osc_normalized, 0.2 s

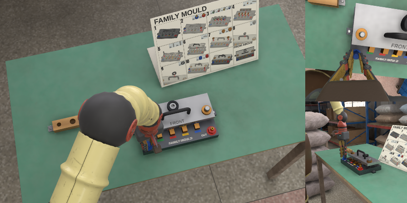R 276 -390 67, 0 0 -100, -17 -98 0, 18. Base. Camera -99 -149 1433, 33 -23 -91, -56 -83 1

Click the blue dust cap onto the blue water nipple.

[-0.002, 0.002, 0.001, 0.000, 0.000, 0.000, 0.53, 0.000, 0.000, 0.000]
